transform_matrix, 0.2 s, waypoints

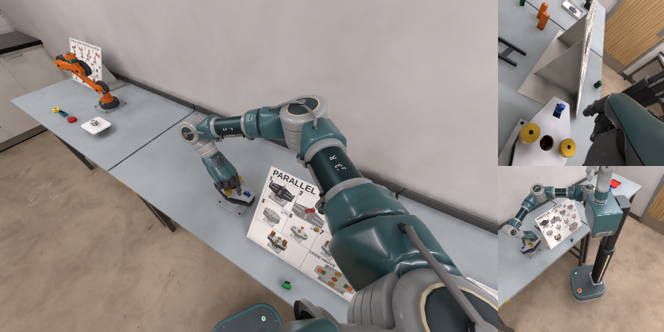R 511 -98 967, 0 1 -100, -90 -44 0, 62, tips 15 -5 124, 15 102 125, 6 43 74, -10 40 66, -21 39 59. Base. Camera 127 -30 1515, 60 -23 -76, -36 -93 0
matrix: 0.444 -0.896 -0.004 0.511 -0.896 -0.444 0.009 -0.098 -0.010 0.000 -1.000 0.967; gripper: 0.062; thumb: 0.015 -0.005 0.124; index: 0.015 0.102 0.125; middle: 0.006 0.043 0.074; ring: -0.010 0.040 0.066; little: -0.021 0.039 0.059
base: 0.000 0.000 0.000

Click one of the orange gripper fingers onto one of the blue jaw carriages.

matrix: 0.443 -0.896 -0.004 0.522 -0.896 -0.444 0.010 -0.139 -0.010 -0.001 -1.000 0.972; gripper: 0.045; thumb: 0.015 0.008 0.124; index: 0.015 0.090 0.125
